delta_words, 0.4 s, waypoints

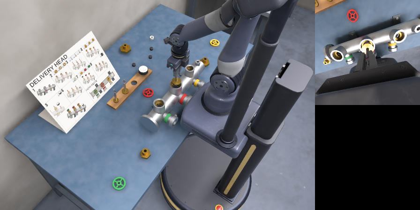R 107 1004 903, 1 100 1, 59 -1 81, 11. Base. Camera 2026, 1 81 58, 100 -2 0

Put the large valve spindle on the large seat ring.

R down 9 close 11 B500500500
